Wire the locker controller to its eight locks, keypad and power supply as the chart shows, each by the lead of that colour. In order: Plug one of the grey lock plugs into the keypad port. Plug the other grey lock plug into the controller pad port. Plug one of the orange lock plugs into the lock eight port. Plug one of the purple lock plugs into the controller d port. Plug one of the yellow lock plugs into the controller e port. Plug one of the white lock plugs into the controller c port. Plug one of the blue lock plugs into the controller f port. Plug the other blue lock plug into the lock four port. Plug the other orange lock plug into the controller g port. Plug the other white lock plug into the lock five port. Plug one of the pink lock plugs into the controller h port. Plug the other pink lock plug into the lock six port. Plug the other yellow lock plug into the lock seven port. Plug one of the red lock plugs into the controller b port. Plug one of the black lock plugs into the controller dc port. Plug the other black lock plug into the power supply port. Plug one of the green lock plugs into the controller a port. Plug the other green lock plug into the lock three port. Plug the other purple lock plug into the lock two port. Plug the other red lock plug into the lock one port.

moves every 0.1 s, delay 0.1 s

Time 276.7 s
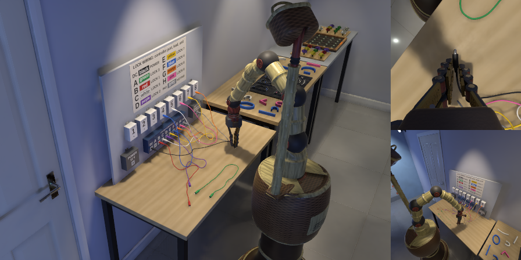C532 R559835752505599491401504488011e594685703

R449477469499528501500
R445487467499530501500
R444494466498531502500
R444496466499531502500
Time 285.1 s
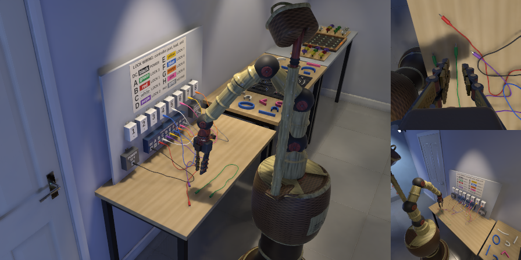C532 R514824668494599492422500563026e586676662

hold
R501516498
R500533497500501501500
R499546497
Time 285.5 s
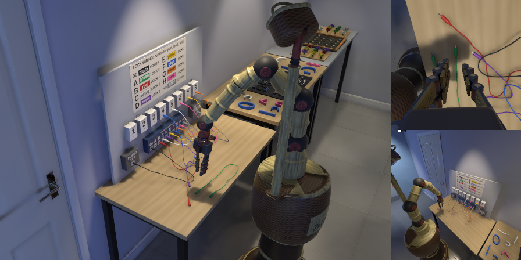C532 R514831668494599492423500563026e581679663

R497548497500502501500
R499548497
R501543498
R502530499
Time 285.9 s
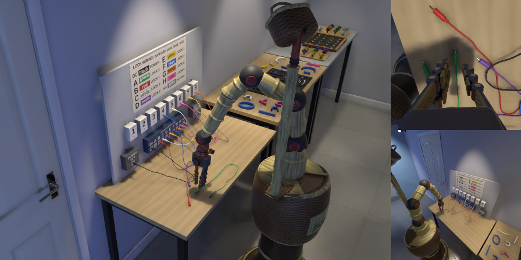C532 R513852667494599492424500565026e568691664

R502517500
R501508500
R501505500
R501502500
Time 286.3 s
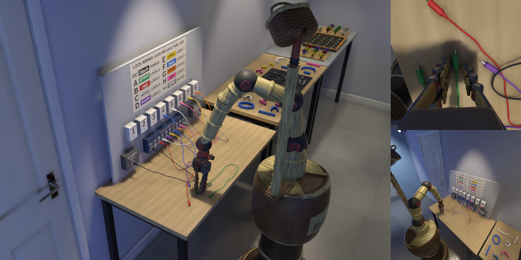C532 R513857667493599492424500565026e565695665

R501501500
hold
hold
R501501500500500500474
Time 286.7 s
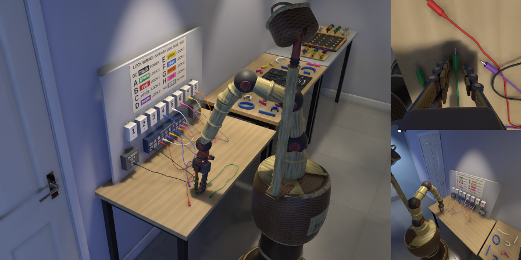C532 R513857667493599492424500565026e564695665

hold
R501501500500500501500
hold
hold
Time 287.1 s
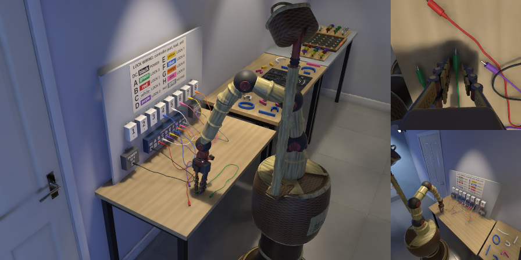C532 R513857666494599492424500565018e564695665

hold
hold
R501500500
hold
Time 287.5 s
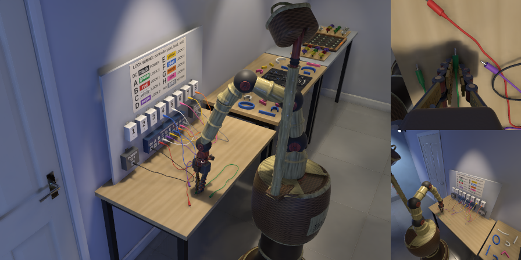C532 R513857667493599492424500565011e564695665

hold
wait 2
R503481504500503500500
R503462509500506500500
R499446515500510501500
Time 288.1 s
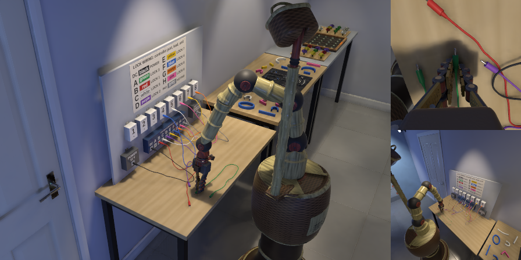C532 R513853668493599492426500567011e569690665

R493443520500513500500
R481450529499520500500
R471463539499526500500
R465479547499531500500
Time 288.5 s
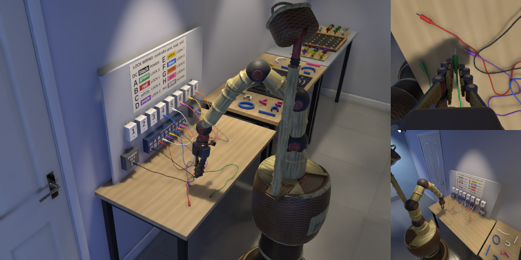C532 R508832677490599493443500582011e577681668

R463488550500534501500
R463493551501535501500
R464494551501535502500
R464494551501534502500
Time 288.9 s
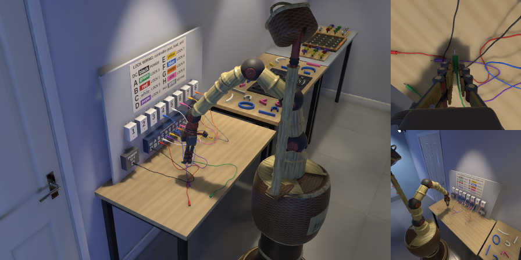C532 R490828701487599499495501600011e569686676

R464495551501534502500
R463497550502534502500
R464501548502531502500
R465511540501523502500
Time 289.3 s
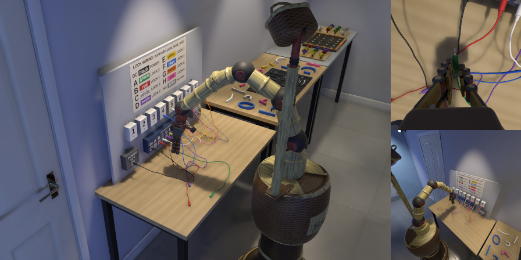C532 R476828720487599505537500593011e559694685

R467520531501514501500
R472519523
R478509516
R488500508501500502500
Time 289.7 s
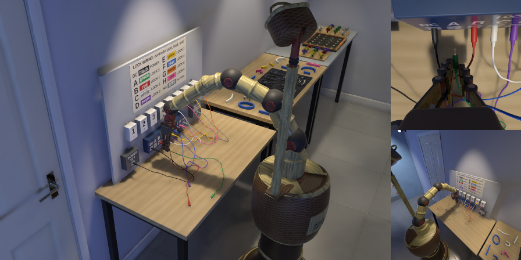C532 R462836732488599508552500585011e549706691

hold
hold
hold
hold
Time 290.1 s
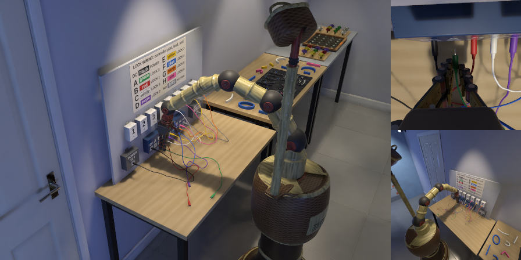C532 R460835733487599508552500585011e549707691

hold
R500499500
hold
hold
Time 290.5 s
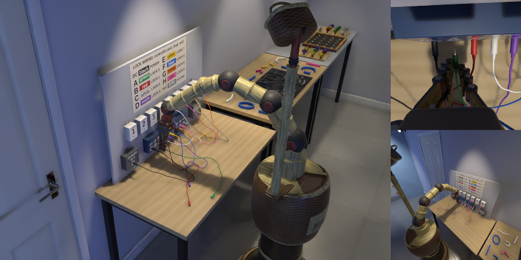C532 R460836733487599508552500585011e548707691

R501498500
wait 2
R497497502
R494497504
R493497505
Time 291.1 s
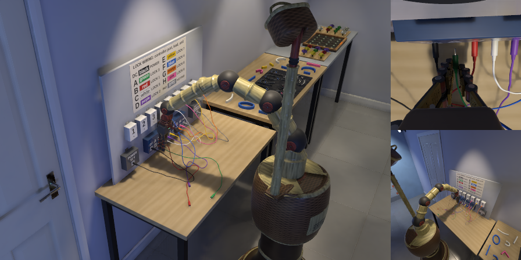C532 R458835734487599508552500585011e548708692

R494498504
R494496504
R495495504
R493495505
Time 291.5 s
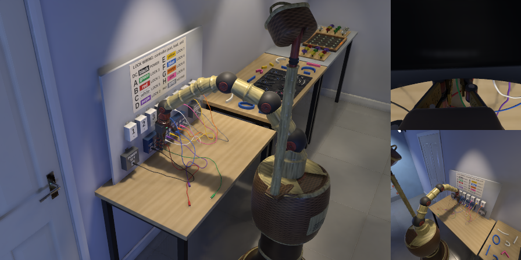C532 R456835736488599508552500585010e546711693

R491495506
R491494506
R489494507
R490494507
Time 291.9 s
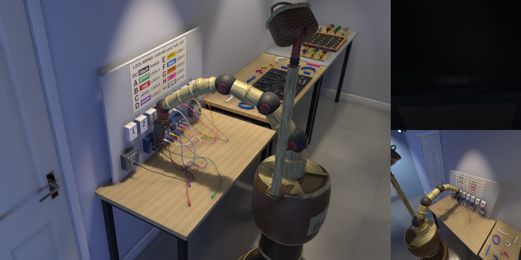C532 R454835737489599507552499585011e544713694

hold
R498496502
R501497500
hold
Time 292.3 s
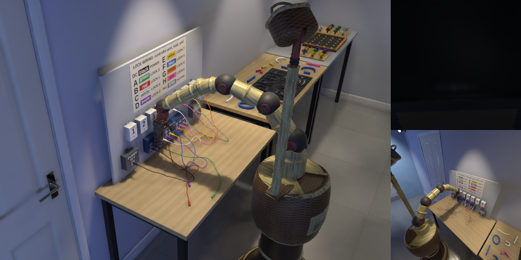C532 R453835737487599509552500585011e545712693

R502497500
hold
hold
hold
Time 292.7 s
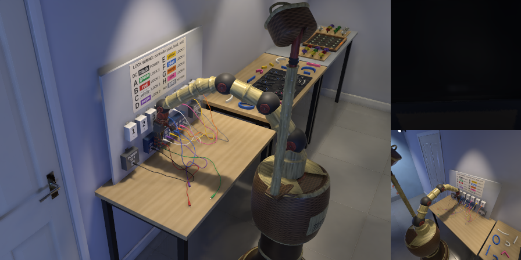C532 R453835737487599509552500585011e545712693

hold
R502497499499500499514
hold
hold
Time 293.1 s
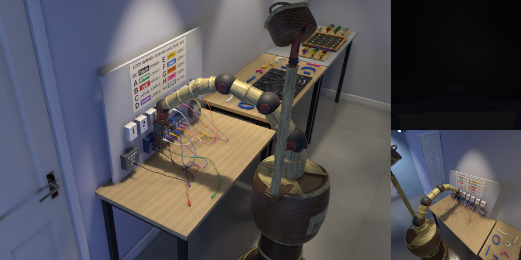C532 R453835737487599508552500585011e545712693

hold
hold
hold
hold
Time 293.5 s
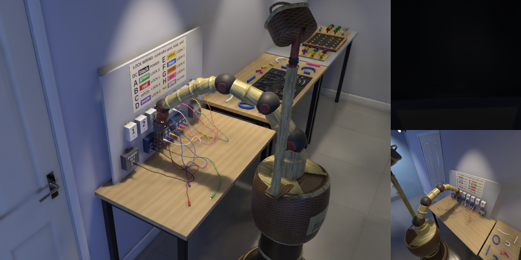C532 R453835737487599508552500585025e545712693

hold
R505493498
R516481491
R529472482500499500500
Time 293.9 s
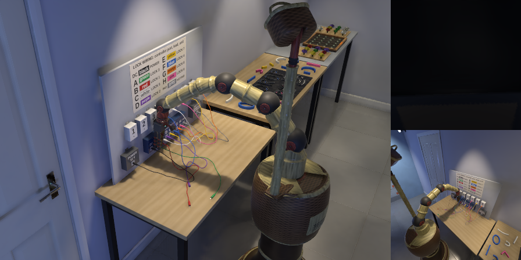C532 R455832736487599508552500585025e547708692

R542474471500495500500
R548483463500488500500
R548492457499479499500
R546497455499473497500
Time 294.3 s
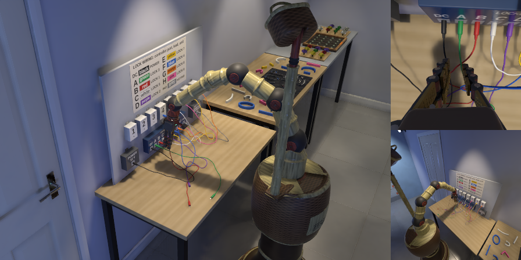C532 R476824719485599505532500595025e561692684

R545499453499470497500
R545499452499469497500
R546499452499469497500
R546499452499468498500
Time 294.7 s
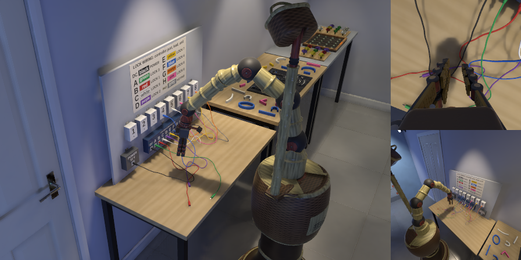C532 R492825702487599500494499600025e573683675

R546499452500468498500
R546499452500468497500
R546499452500469497500
R545499453500469498500
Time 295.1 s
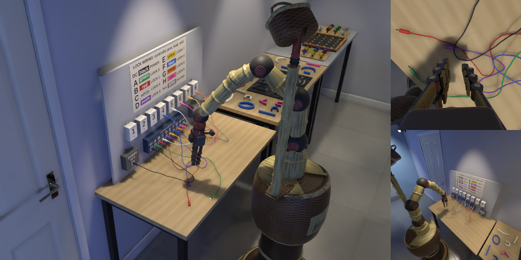C532 R511825682491600496451499587025e585677667

R545499453500468498500
R543499455500470498500
R538499461500474498500
R528499471500481498500
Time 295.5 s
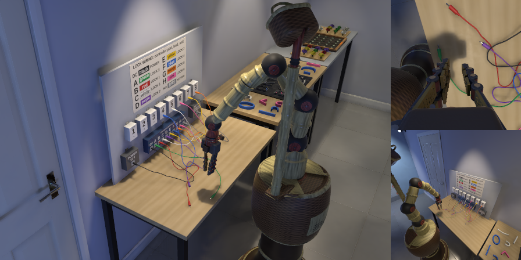C532 R528825663495600495420499559025e596673659

R515499485499490499500
hold
hold
hold
